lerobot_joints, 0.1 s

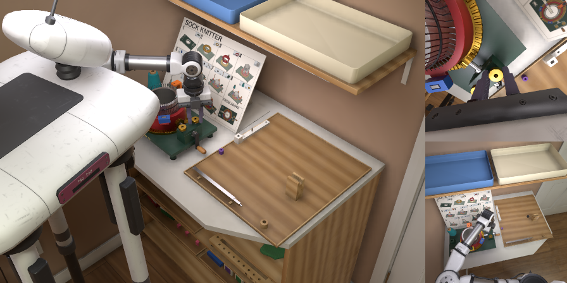R joints -64 102 88 121 79 86 -99, 655 21 104, 0 0 -100, 67 -74 0, 27. Torso joints 570. Base. Camera -428 -785 1179, 62 42 -66, 55 -84 -2
{"j1.pos": -64.0, "j2.pos": 101.6, "j3.pos": 87.6, "j4.pos": 120.5, "j5.pos": 79.0, "j6.pos": 86.1, "j7.pos": -98.6, "grip.pos": 24, "t1.pos": 570.3, "forward.pos": 0.0, "left.pos": 0.0, "turn_left.pos": 0.0}

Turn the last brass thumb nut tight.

{"j1.pos": -63.9, "j2.pos": 99.8, "j3.pos": 86.5, "j4.pos": 120.4, "j5.pos": 80.0, "j6.pos": 87.9, "j7.pos": -69.9, "grip.pos": 0, "t1.pos": 570.4, "forward.pos": 0.0, "left.pos": 0.0, "turn_left.pos": 0.0}
